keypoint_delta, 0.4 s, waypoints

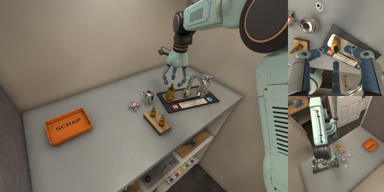R 156 371 560, 0 100 0, 95 0 32, 50, tips 0 -33 147, 29 16 147, -29 17 147. Base. Camera 490, 3 64 77, 100 -5 0

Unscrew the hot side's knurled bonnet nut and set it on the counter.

R500545499500500501500500501t500500500i500500500m500500500
